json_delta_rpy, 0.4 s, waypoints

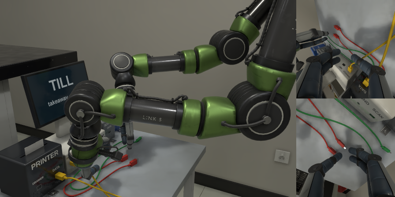R 511 151 58, -2 -2 -100, 63 -78 1, 15, tips 0 -17 145, 12 15 147, -12 16 146. L 511 303 74, 26 -68 -68, 1 71 -71, 25, tips 0 22 146, 12 -21 146, -12 -20 146. Base. Camera 98 821 461, 43 -84 -31, -89 -46 0

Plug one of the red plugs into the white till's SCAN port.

{"right": {"position": {"x": -3.3, "y": -0.6, "z": -41.5}, "rotation": {"roll": -0.9, "pitch": 1.1, "yaw": -0.4}, "thumb": {"thumb_x": 0.0, "thumb_y": 0.2, "thumb_z": 0.0}, "index": {"index_x": 0.0, "index_y": 0.5, "index_z": -0.1}, "middle": {"middle_x": 0.0, "middle_y": -0.3, "middle_z": 0.0}}, "left": {"position": {"x": 0.2, "y": 0.2, "z": -0.3}, "thumb": {"thumb_x": 0.0, "thumb_y": -0.8, "thumb_z": 0.1}, "index": {"index_x": 0.0, "index_y": 0.1, "index_z": 0.0}, "middle": {"middle_x": 0.0, "middle_y": -0.4, "middle_z": -0.1}}, "base": {"forward": -0.1, "left": 0.0, "turn_left": 0.0}}
